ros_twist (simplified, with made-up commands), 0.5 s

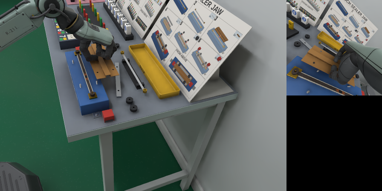R 636 -24 870, 4 0 -100, 97 -22 4, 5, tips 22 39 128, 24 70 131, 8 54 76, -13 51 67. Base. Camera 375 -690 1361, 42 60 -68, 86 -51 7

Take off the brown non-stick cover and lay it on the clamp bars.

twist: {linear: {x: 0.088, y: 0.020, z: -0.091}, angular: {x: 0.03, y: 0.01, z: 0.00}}
gripper: {position: 0.000}
thumb: {thumb_x: 0.000, thumb_y: 0.000, thumb_z: 0.000}
index: {index_x: 0.000, index_y: 0.000, index_z: 0.000}
middle: {middle_x: 0.000, middle_y: 0.000, middle_z: 0.000}
ring: {ring_x: 0.000, ring_y: 0.000, ring_z: 0.000}
cmd_vel: {linear: {x: 0.000, y: 0.000}, angular: {z: 0.000}}
